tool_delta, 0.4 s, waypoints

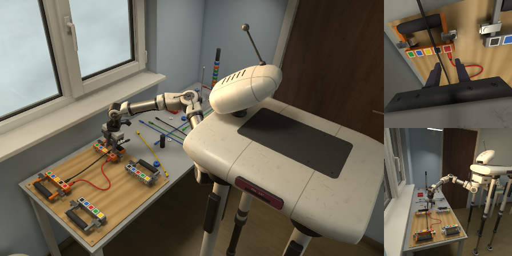R -346 1025 1175, -18 98 -2, 80 14 -58, 34. Base. Camera 1155, 4 60 80, 100 -7 0

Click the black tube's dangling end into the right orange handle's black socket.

R634520515499493499500 B500500500
